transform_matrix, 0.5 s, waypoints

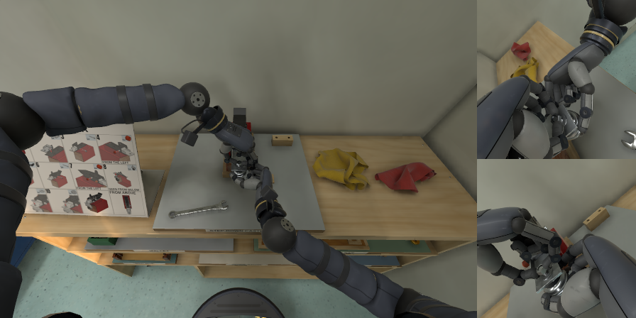R 475 -3 145, 61 75 -25, 77 -63 -1, 24, tips 15 19 124, 14 71 125, 6 45 63, -10 43 56, -22 42 51. L 477 -4 163, -3 -3 -100, 18 98 -3, 3, tips 18 -34 106, 19 -59 107, 6 -45 63, -10 -43 56, -22 -41 51. Base. Head 0 50. Camera 127 0 606, 64 0 -77, 0 -100 0
right matrix: 0.169 0.773 0.611 0.475 0.189 -0.634 0.750 -0.003 0.967 -0.011 -0.253 0.145; gripper: 0.024; thumb: 0.015 0.019 0.124; index: 0.014 0.071 0.125; middle: 0.006 0.045 0.063; ring: -0.010 0.043 0.056; little: -0.022 0.042 0.051
left matrix: -0.984 0.176 -0.026 0.477 0.176 0.984 -0.026 -0.004 0.021 -0.030 -0.999 0.163; gripper: 0.003; thumb: 0.018 -0.034 0.106; index: 0.019 -0.059 0.107; middle: 0.006 -0.045 0.063; ring: -0.010 -0.043 0.056; little: -0.022 -0.041 0.051
base: 0.000 0.000 0.000
head: -0.001 0.872

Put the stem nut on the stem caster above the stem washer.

right matrix: 0.166 0.774 0.611 0.474 0.188 -0.633 0.751 -0.004 0.968 -0.010 -0.251 0.145; gripper: 0.009; thumb: 0.017 0.037 0.121; index: 0.018 0.053 0.121
left matrix: -0.342 0.939 -0.029 0.475 0.939 0.343 0.008 -0.006 0.018 -0.025 -1.000 0.163; gripper: 0.000; thumb: 0.018 -0.038 0.105; index: 0.020 -0.054 0.104; little: -0.021 -0.041 0.052
head: -0.003 0.872
